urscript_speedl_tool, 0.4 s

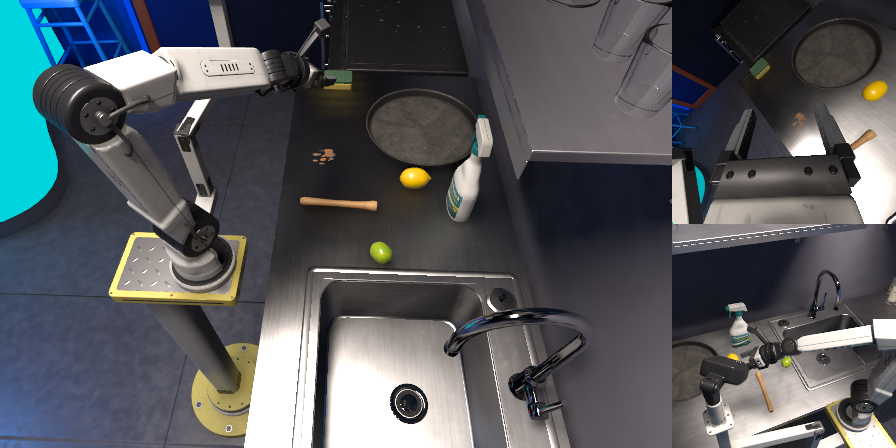R -37 557 814, 42 52 75, 78 21 -59, 68. Camera 896, 1 81 58, 100 -1 0

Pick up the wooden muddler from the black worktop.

speedl(in_tool([-0.116, 0.072, 0.010, -0.35, 0.00, 0.45]), a=5)
rq_move(0)
